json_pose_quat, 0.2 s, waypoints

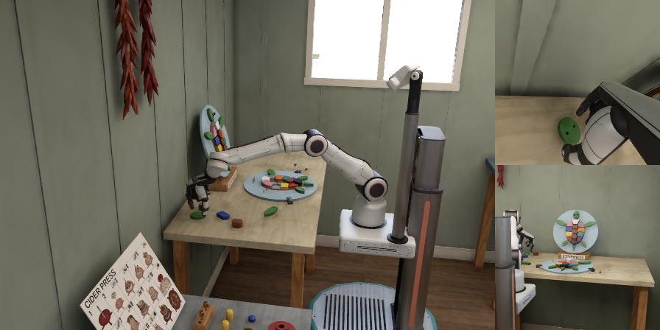R 819 190 42, 0 0 -100, 77 -63 0, 46, tips 22 20 176, 22 113 178, 9 62 106, -14 57 93, -30 55 85. Base. Camera 212 2207 1032, 17 -92 -35, -98 -19 1
{"arm": {"position": [0.819, 0.190, 0.042], "rotation": [0.000, 0.903, 0.429, -0.002], "gripper": 0.046, "thumb": [0.022, 0.020, 0.176], "index": [0.022, 0.113, 0.178], "middle": [0.009, 0.062, 0.106], "ring": [-0.014, 0.057, 0.093], "little": [-0.030, 0.055, 0.085]}, "base": [0.000, 0.000, 0.000]}

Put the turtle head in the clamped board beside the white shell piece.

{"arm": {"position": [0.820, 0.189, 0.030], "rotation": [0.000, 0.903, 0.429, -0.001], "gripper": 0.042, "thumb": [0.022, 0.022, 0.176], "index": [0.022, 0.111, 0.178], "middle": [0.009, 0.062, 0.105]}}
